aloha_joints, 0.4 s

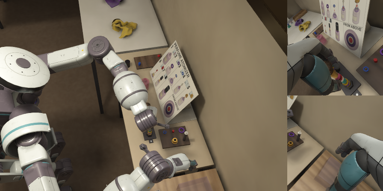R joints 126 91 -60 105 89 -83 14, 620 -598 296, 0 0 -100, 100 0 0, 119, tips 21 -14 152, 30 130 154, 6 130 155. L joints 144 -12 -100 79 89 -112 146, 673 -268 132, 1 -1 -100, -48 -87 1, 30, tips 21 -32 154, 34 -83 155, 9 -83 154. Torso joints 275. Camera 306 -910 1409, 26 53 -81, 91 -41 3
[2.505, -0.205, -1.737, 1.374, 1.556, -1.951, 2.554, 0.25, 0.021, -0.032, 0.154, 0.034, -0.083, 0.155, 0.009, -0.083, 0.154, 2.202, 1.584, -1.043, 1.826, 1.546, -1.452, 0.246, 1.00, 0.021, -0.014, 0.152, 0.030, 0.130, 0.154, 0.006, 0.130, 0.155, 0.275]

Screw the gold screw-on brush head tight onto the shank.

[2.557, -0.319, -1.875, 1.097, 1.952, -2.012, 2.959, 0.14, 0.021, -0.040, 0.154, 0.034, -0.074, 0.155, 0.009, -0.076, 0.155, 2.204, 1.581, -1.041, 1.823, 1.547, -1.455, 0.246, 1.00, 0.021, -0.014, 0.152, 0.030, 0.130, 0.154, 0.006, 0.130, 0.155, 0.274]
